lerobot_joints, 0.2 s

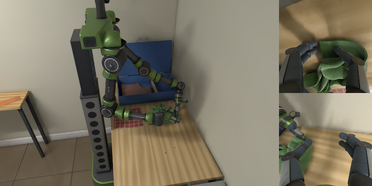R joints 22 -17 108 67 -82 24, 498 -206 951, 84 22 -50, 26 -97 0, 71, tips 0 -45 146, 12 43 147, -12 44 146. L joints -14 36 33 42 -78 72, 594 12 802, -1 -1 -100, -34 -94 1, 42, tips 0 30 146, 12 -29 147, -12 -29 147. Torso joints 724. Base. Camera 64 -1236 1963, 12 80 -59, 99 -16 -1
{"right_j1.pos": 22.5, "right_j2.pos": -17.3, "right_j3.pos": 108.1, "right_j4.pos": 67.0, "right_j5.pos": -82.4, "right_j6.pos": 24.5, "right_grip.pos": 56, "right_thumb_x.pos": 0.0, "right_thumb_y.pos": -44.7, "right_thumb_z.pos": 145.5, "right_index_x.pos": 11.5, "right_index_y.pos": 43.4, "right_index_z.pos": 146.5, "right_middle_x.pos": -11.5, "right_middle_y.pos": 43.5, "right_middle_z.pos": 146.4, "left_j1.pos": -14.5, "left_j2.pos": 35.8, "left_j3.pos": 33.0, "left_j4.pos": 41.7, "left_j5.pos": -77.6, "left_j6.pos": 71.8, "left_grip.pos": 34, "left_thumb_x.pos": 0.0, "left_thumb_y.pos": 30.3, "left_thumb_z.pos": 145.6, "left_index_x.pos": 11.5, "left_index_y.pos": -29.5, "left_index_z.pos": 147.0, "left_middle_x.pos": -11.5, "left_middle_y.pos": -29.0, "left_middle_z.pos": 146.6, "t1.pos": 724.4, "forward.pos": 0.0, "left.pos": 0.0, "turn_left.pos": 0.0}

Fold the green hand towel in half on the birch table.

{"right_j1.pos": 22.5, "right_j2.pos": -17.3, "right_j3.pos": 108.1, "right_j4.pos": 67.0, "right_j5.pos": -82.4, "right_j6.pos": 24.4, "right_grip.pos": 57, "right_thumb_x.pos": 0.0, "right_thumb_y.pos": -44.4, "right_thumb_z.pos": 145.5, "right_index_x.pos": 11.5, "right_index_y.pos": 43.7, "right_index_z.pos": 146.6, "right_middle_x.pos": -11.5, "right_middle_y.pos": 43.9, "right_middle_z.pos": 146.4, "left_j1.pos": -14.4, "left_j2.pos": 37.4, "left_j3.pos": 28.7, "left_j4.pos": 42.2, "left_j5.pos": -75.5, "left_j6.pos": 69.8, "left_grip.pos": 33, "left_thumb_x.pos": 0.0, "left_thumb_y.pos": 30.5, "left_thumb_z.pos": 145.6, "left_index_x.pos": 11.5, "left_index_y.pos": -29.3, "left_index_z.pos": 147.0, "left_middle_x.pos": -11.5, "left_middle_y.pos": -29.4, "left_middle_z.pos": 146.6, "t1.pos": 724.3, "forward.pos": 0.1, "left.pos": -0.2, "turn_left.pos": 0.0}
